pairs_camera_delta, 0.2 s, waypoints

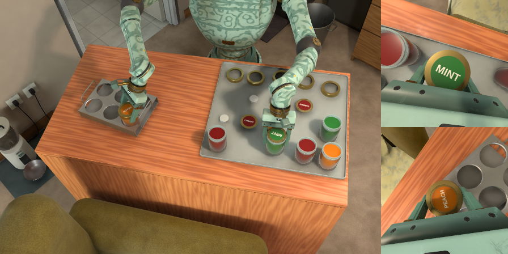R -245 -57 1511, -34 72 60, -55 -67 49, 74. L 308 51 1403, 1 83 55, -98 -10 18, 67. Base. Camera 1297, -9 -54 -84

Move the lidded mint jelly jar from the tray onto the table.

R: position x=+0 y=-1 z=-1 rotation rx=-0.1 ry=+0.0 rz=+0.0 grip=-11 | L: position x=-2 y=-8 z=-10 rotation rx=-0.2 ry=-0.1 rz=+0.0 grip=-11 | base forward=+0 left=+0 turn_left=+0.0
